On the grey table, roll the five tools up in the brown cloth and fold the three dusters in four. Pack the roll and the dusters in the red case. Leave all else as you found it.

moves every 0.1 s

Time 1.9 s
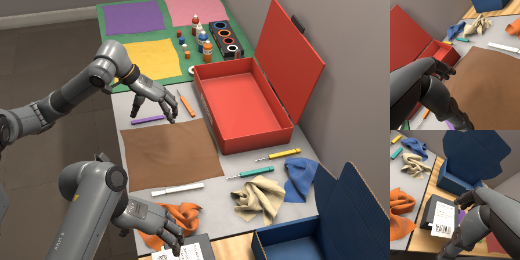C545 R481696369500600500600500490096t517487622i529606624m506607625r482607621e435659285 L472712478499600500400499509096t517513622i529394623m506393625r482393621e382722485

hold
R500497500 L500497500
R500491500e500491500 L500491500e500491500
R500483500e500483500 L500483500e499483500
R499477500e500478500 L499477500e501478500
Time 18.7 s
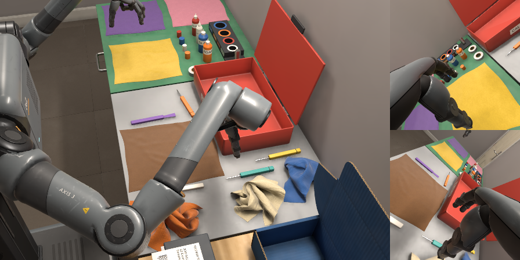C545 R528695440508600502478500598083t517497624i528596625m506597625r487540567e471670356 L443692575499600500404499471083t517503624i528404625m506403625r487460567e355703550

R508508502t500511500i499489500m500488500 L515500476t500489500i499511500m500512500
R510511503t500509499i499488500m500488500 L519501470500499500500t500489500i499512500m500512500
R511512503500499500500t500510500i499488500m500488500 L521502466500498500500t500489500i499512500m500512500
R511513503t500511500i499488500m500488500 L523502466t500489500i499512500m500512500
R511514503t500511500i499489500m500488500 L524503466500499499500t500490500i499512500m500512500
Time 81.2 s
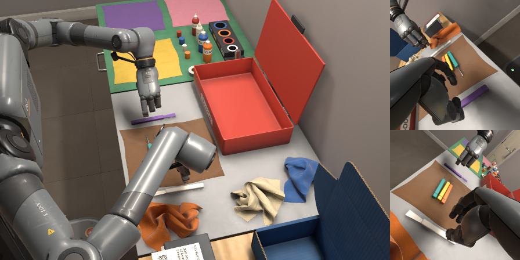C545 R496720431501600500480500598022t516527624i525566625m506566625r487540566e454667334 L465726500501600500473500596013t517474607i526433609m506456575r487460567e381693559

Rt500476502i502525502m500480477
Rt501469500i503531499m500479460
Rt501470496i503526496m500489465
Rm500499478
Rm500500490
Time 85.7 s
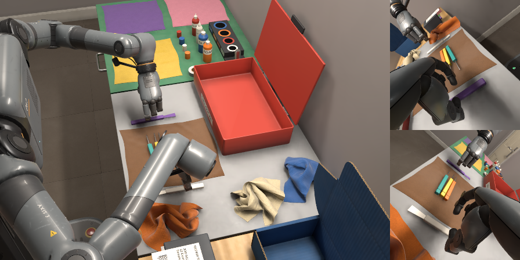C545 R497726430500600500479500598016t517524608i526569609m506544575r487540566e454669334 L466733502501600500470500595013t517474607i526433609m506456575r487460567e380695558

R500506500t500501500 L501506500
R500505499t500502500 L500506500
R500505499t500500499 L500506500
R500506500t500502499i500496499m500500498r500500499 L500506500
R500505500t500499500i500499500m500499500r500500501 L500506500
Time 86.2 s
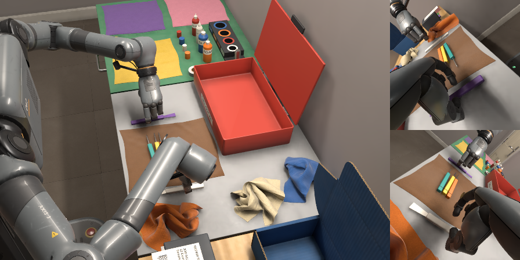C545 R497729430500600500479500598012t517526607i525564609m506544574r487540566e454670335 L466736502501600500470500595013t517474607i526433609m506456575r487460567e379696558

R500504500t500502500i500498499m500500499r500500499 L500505500
R500503500i500502500m500500501r500500501 L500503500
Rt500501500
Ri500502501 L500501500
R500500500
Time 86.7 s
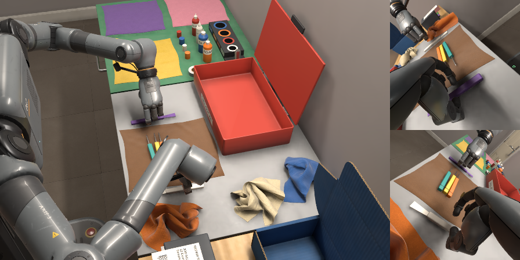C545 R497730430500600500479500598011t518527607i526565609m506544575r487540567e454671335 L466738502501600500470500595013t517474607i526433609m506456575r487460567e379696557

hold
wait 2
L500501500
L500502500
L500503500
L500503500
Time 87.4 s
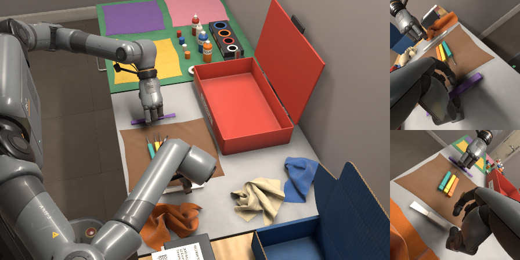C545 R497730430500600500479500598011t518527607i526566609m506544575r487540567e454671335 L466738502501600500470500595013t517474607i526433609m506456575r487460567e379697557

L499503500
L499502500
L500502500
L500503500
L500503500
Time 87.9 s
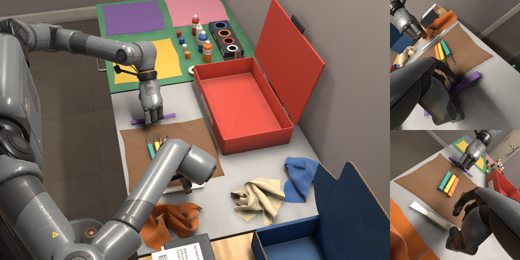C545 R497730430501600500479500598011t518527607i526566609m506544575r487540567e454671335 L466740502501600500470500595013t517474607i526433609m506456575r487460567e379697557

L500502500
L500502500
L500502500
L500500500
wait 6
Lt500495500i500505500
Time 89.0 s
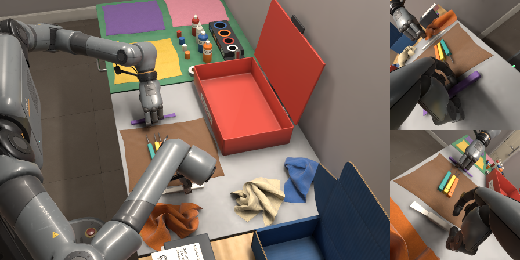C545 R497730430501600500479500598011t518527607i526566609m506544575r487540567e454671335 L466740502501600500470500595013t517474607i526433609m506456575r487460567e379697557

hold
Li500505500
Li500505500
Li500505500
Lt500499500i500505500
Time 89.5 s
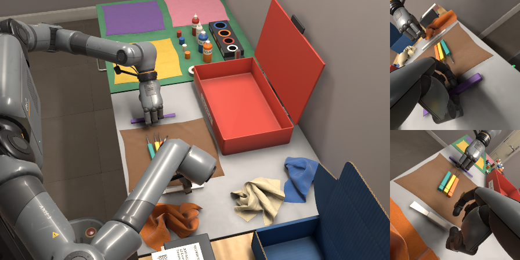C545 R497730430501600500479500598011t518527607i526566609m506544575r487540567e454671335 L466740502501600500470500595005t518470607i525440609m506456575r487460567e379697557

Lt500501500i500501500
L500501500t500498499i500502498m500500498r500500498
Lt501496498i500503497m500500497r500500497
Li500503498m500500497r500500497
Lt501495499i500504499m500500497r500500497
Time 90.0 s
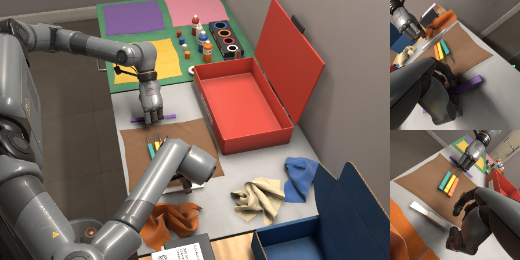C545 R497730430501600500479500598011t518527607i526566609m506544575r487540567e454671335 L466741502501600500470500595004t517469607i525442608m506456572r487460564e379697557

L500501500m500500497r500500497
Li500505499m500500497r500500497
Lm500500497r500500497
Lt501495499m500500497
Lm500500497r500499497
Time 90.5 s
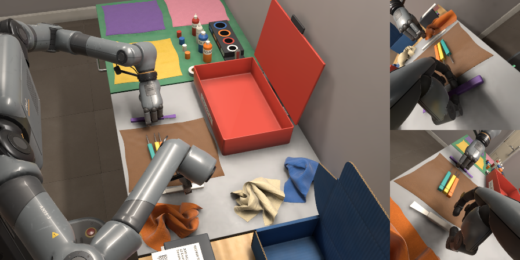C545 R497730430501600500479500598011t518527607i526566609m506544575r487540567e454671335 L466741502501600500470500595003t517469607i525443609m506456567r487460559e379697557

hold
Lm500500497
Lm500499498r500499499
hold
L500501500
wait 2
